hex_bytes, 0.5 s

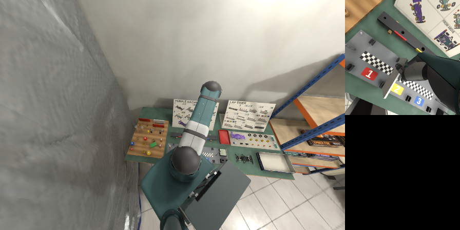R 142 973 348, -13 83 -54, 20 56 80, 0, tips 42 66 109, 20 47 121, 4 48 120. Base. Camera 1053, 0 81 59, 100 0 0

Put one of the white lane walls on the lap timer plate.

7FA8768B283583F82FFFF800800800800800800800800800800800800
